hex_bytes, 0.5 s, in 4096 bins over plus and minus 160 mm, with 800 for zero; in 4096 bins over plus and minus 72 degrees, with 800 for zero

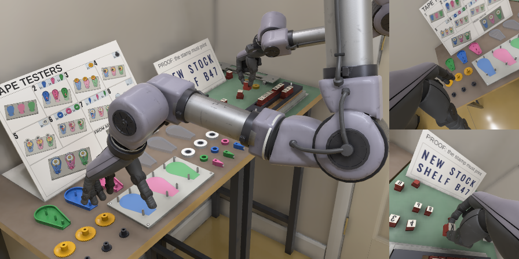R 159 611 1331, 5 100 -4, -54 6 84, 2, tips 14 35 124, 22 60 125, 5 44 64, -12 41 57, -27 39 53. L -140 541 663, 18 98 -8, 83 -19 -53, 96, tips 15 12 123, 26 -105 124, 5 -106 125, -16 -106 122, -40 -102 103. Base. Camera 708, -1 51 86, 100 2 0

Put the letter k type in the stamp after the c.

8465709558317E57EBFFF80080080080080080080080D7F87FE8107ED7FD80C7F7800800800800800800000800800800800800800800800800800800800800800800800800800
